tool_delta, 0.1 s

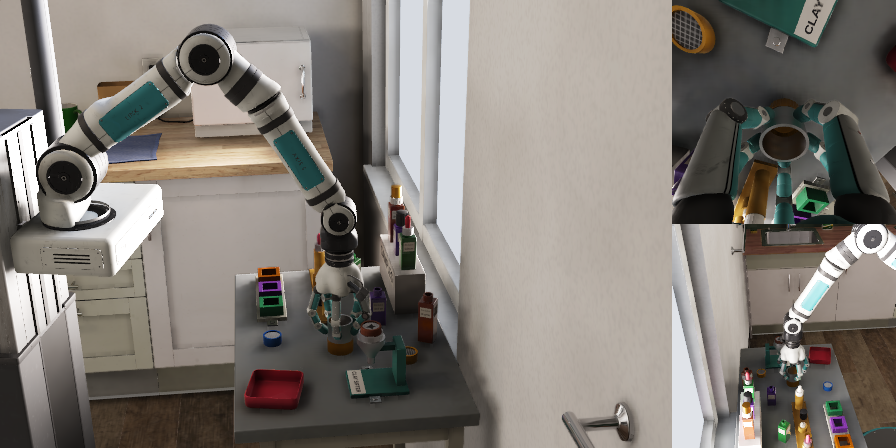R -8 912 1674, 0 100 0, -90 0 44, 47, tips 0 -31 146, 30 -10 146, 19 25 146, -18 26 146, -30 -10 146. Camera 968, -1 38 93, 100 2 0

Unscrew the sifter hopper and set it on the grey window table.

R500500499500500500486t500503499i495502499m497496499r503496499l505502499
